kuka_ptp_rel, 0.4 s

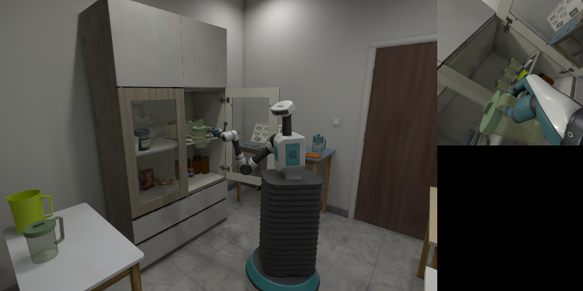R joints 45 8 125 127 82 -72, 562 -341 1259, 93 -35 9, -35 -94 0, 9, tips 14 31 124, 23 51 124, 7 60 126, -10 42 56, -22 42 51. Torso joints 299. Base. Camera 504 1533 1558, -1 -97 -23, -100 1 -1

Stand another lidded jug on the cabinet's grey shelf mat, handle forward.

PTP_REL {A1 -0.05, A2 0.59, A3 0.06, A4 0.46, A5 0.35, A6 0.27}
GRIP(0.0)
SET_base({forward 7.6, left -21.3, turn_left -3.36})
